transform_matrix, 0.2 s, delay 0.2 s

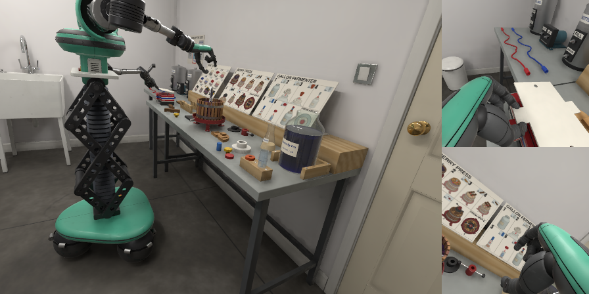R 466 -258 1147, 51 0 -86, 86 0 51, 32, tips 15 14 124, 15 79 125, 6 44 74, -10 40 66, -22 39 59. L 455 668 913, 68 1 -74, 1 -100 0, 14, tips 15 -26 124, 15 -64 126, 6 -45 62, -10 -43 56, -22 -41 51. Base. Camera -77 -1330 1184, 49 80 -35, 87 -49 10
right matrix: 0.000 0.862 0.508 0.466 1.000 -0.003 0.004 -0.258 0.005 0.508 -0.862 1.147; gripper: 0.032; thumb: 0.015 0.014 0.124; index: 0.015 0.079 0.125; middle: 0.006 0.044 0.074; ring: -0.010 0.040 0.066; little: -0.022 0.039 0.059
left matrix: 0.737 0.014 0.675 0.455 0.007 -1.000 0.013 0.668 0.675 -0.005 -0.738 0.913; gripper: 0.014; thumb: 0.015 -0.026 0.124; index: 0.015 -0.064 0.126; middle: 0.006 -0.045 0.062; ring: -0.010 -0.043 0.056; little: -0.022 -0.041 0.051
base: 0.000 0.000 0.000

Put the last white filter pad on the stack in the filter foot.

right index: 0.015 0.080 0.125; little: -0.021 0.039 0.059
left matrix: 0.737 0.014 0.676 0.453 0.007 -1.000 0.013 0.669 0.676 -0.004 -0.737 0.903; gripper: 0.000; thumb: 0.019 -0.059 0.111; index: 0.021 -0.031 0.110; ring: -0.011 -0.043 0.055; little: -0.021 -0.041 0.051
